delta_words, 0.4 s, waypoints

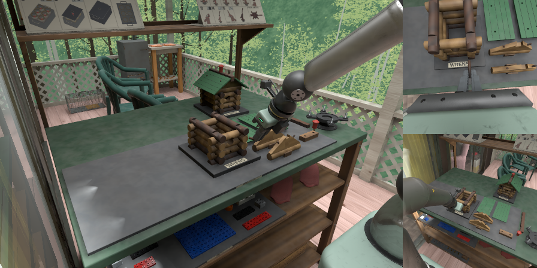R 182 368 726, -27 86 44, 83 -2 55, 6. Camera 504, 0 44 90, 100 0 0

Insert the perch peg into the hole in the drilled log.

R left 49 down 39 near 2 tipaway 11 cw 1 tipleft 8 close 6
